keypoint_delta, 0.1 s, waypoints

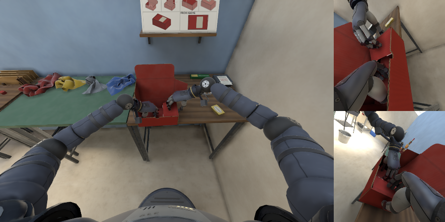R 45 479 440, -23 97 3, -97 -23 7, 41, tips 15 19 124, 21 74 125, 4 75 125, -12 75 122, -27 77 109. L -100 538 426, -6 99 14, -87 2 -49, 40, tips 14 -21 124, 21 -75 125, 4 -76 125, -13 -77 121, -28 -79 109. Base. Head 1 49. Camera 1426, 0 75 66, 100 0 0

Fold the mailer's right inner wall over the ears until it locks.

R475517505552496495540518492t500500500i500500500m500500501r500501500l500500500 L496515501497501494504501500t501503501i500499501m500500500r500500500l500500500 B500500500 E499500
